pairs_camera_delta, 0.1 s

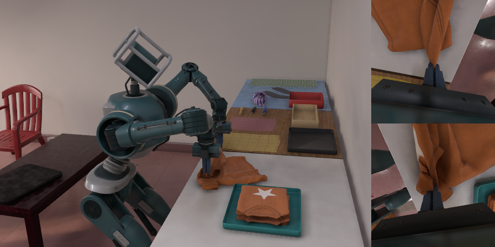R 89 201 1725, 4 95 31, 97 4 -25, 4. L 165 110 1998, 4 95 30, -96 -4 26, 3. Base. Camera 781, -3 -95 -31

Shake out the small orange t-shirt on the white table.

R: position x=+0 y=+8 z=+16 rotation rx=-0.1 ry=+0.0 rz=+0.1 grip=-3 | L: position x=+0 y=+7 z=+17 rotation rx=+0.2 ry=+0.0 rz=+0.0 grip=-3 | base forward=+0 left=+0 turn_left=+0.0
